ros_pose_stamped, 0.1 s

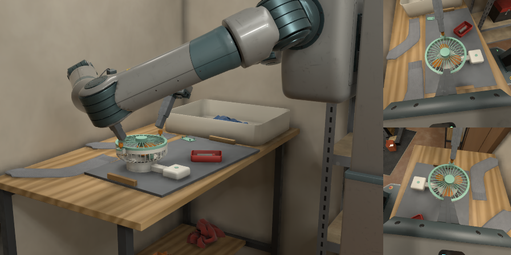R 645 -49 143, 2 57 -82, 100 -4 0, 0. L 654 141 144, -3 -57 -82, -100 5 0, 0. Base. Camera -400 1298 569, 54 -80 -25, -83 -56 0
right_pose: {position: {x: 0.6447, y: -0.0488, z: 0.1426}, orientation: {x: -0.687, y: -0.662, z: -0.217, w: 0.207}}
right_gripper: {position: 0.0000}
left_pose: {position: {x: 0.6536, y: 0.1411, z: 0.1437}, orientation: {x: 0.659, y: -0.690, z: 0.205, w: 0.215}}
left_gripper: {position: 0.0000}
base: {forward: 0.0000, left: 0.0000, turn_left: 0.000}

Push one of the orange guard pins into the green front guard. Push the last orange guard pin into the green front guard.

right_pose: {position: {x: 0.6450, y: -0.0492, z: 0.1335}, orientation: {x: -0.686, y: -0.662, z: -0.218, w: 0.207}}
right_gripper: {position: 0.0003}
left_pose: {position: {x: 0.6533, y: 0.1416, z: 0.1346}, orientation: {x: 0.659, y: -0.691, z: 0.205, w: 0.214}}
left_gripper: {position: 0.0003}
